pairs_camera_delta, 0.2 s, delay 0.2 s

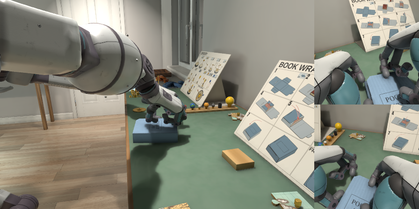R 25 71 798, -14 75 65, 99 12 7, 28, tips 24 25 133, 24 92 136, 9 55 93. L 44 66 864, 8 99 -15, -99 10 7, 27, tips 25 -25 134, 25 -91 135, 8 -54 93. Base. Camera 1145, -3 -96 -28

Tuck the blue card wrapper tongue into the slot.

R: position x=+0 y=+5 z=+1 rotation rx=+0.0 ry=-0.1 rz=+0.2 grip=+1 thumb thumb_x=+0 thumb_y=+0 thumb_z=+0 index index_x=+0 index_y=-1 index_z=+0 middle middle_x=+0 middle_y=+0 middle_z=+0 | L: position x=+0 y=+0 z=-1 rotation rx=+0.0 ry=-0.1 rz=-0.1 grip=+1 thumb thumb_x=+0 thumb_y=+0 thumb_z=-1 index index_x=-1 index_y=-1 index_z=+0 middle middle_x=+0 middle_y=+0 middle_z=+0 | base forward=+0 left=+0 turn_left=+0.0
